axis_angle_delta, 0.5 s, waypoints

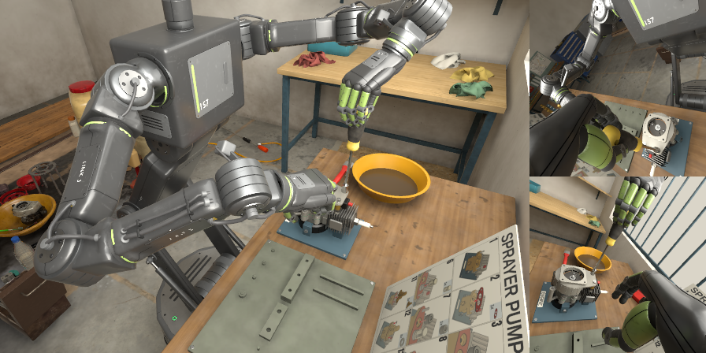R 435 -184 1040, -2 34 -94, 49 82 29, 46, tips 15 16 124, 24 77 126, 6 77 125, -10 40 66, -21 39 59. L 455 14 1149, 0 -2 -100, 66 75 -1, 22, tips 13 -28 124, 16 -65 125, 2 -65 126, -12 -58 122, -27 -60 110. Base. Camera 604 -639 1476, -40 70 -60, 87 48 -2

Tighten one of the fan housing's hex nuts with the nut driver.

right position: 0.0 0.1 0.1; rotation: 0.36 0.81 -0.46 0.6; gripper: 4.8; thumb: 0.0 0.0 0.0; index: 0.0 0.1 0.0; middle: 0.1 0.1 0.0; ring: 0.0 0.0 0.0; little: 0.0 0.0 0.0
left position: 0.0 0.1 0.0; rotation: 0.63 -0.56 -0.54 0.5; gripper: 0.7; thumb: 0.2 -3.7 -1.7; index: 0.3 2.6 -1.1; middle: 0.3 1.5 -0.6; ring: 0.0 0.5 -0.2; little: 0.0 0.0 0.0
base: 0.0 0.0 0.0
